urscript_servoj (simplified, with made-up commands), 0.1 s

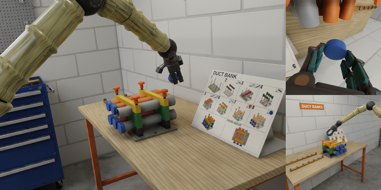R joints 138 24 0 77 24 -19 14, 1010 -456 251, 72 15 -68, 55 48 69, 53. Torso joints 566. Base. Camera -256 -976 526, 84 48 -25, 47 -88 -10
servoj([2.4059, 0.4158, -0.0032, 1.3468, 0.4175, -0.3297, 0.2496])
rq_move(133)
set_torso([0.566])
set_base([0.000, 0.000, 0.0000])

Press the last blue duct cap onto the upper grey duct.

servoj([2.5135, 0.4099, -0.0137, 1.5207, 0.5467, -0.1995, 0.4124])
rq_move(157)
set_base([0.000, 0.000, -0.0002])
